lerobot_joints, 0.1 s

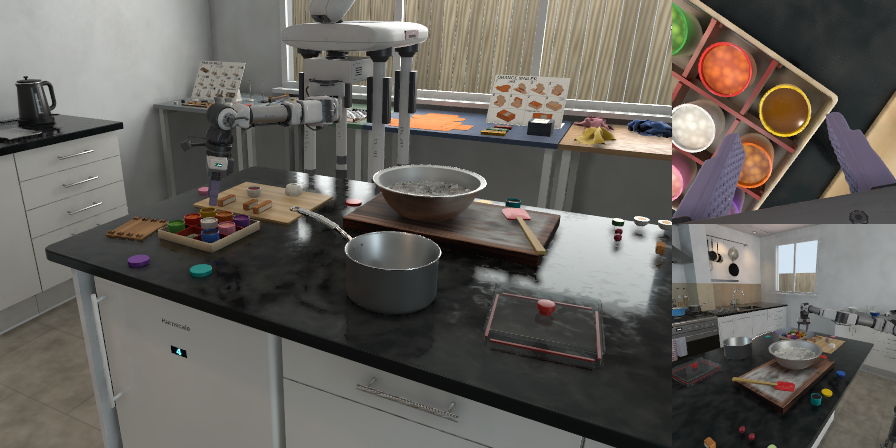R joints -32 98 92 51 78 84 26, 941 37 75, 13 -14 -98, -72 -70 0, 62. Torso joints 654. Base. Camera 2058 1049 557, -82 -45 -36, -49 87 0
{"j1.pos": -31.6, "j2.pos": 98.3, "j3.pos": 91.7, "j4.pos": 51.3, "j5.pos": 77.6, "j6.pos": 84.0, "j7.pos": 26.1, "grip.pos": 57, "t1.pos": 654.1, "forward.pos": 0.0, "left.pos": 0.0, "turn_left.pos": 0.0}

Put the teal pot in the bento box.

{"j1.pos": -40.8, "j2.pos": 99.7, "j3.pos": 89.8, "j4.pos": 61.6, "j5.pos": 76.5, "j6.pos": 83.1, "j7.pos": 22.0, "grip.pos": 57, "t1.pos": 654.1, "forward.pos": 0.0, "left.pos": 0.0, "turn_left.pos": 0.0}
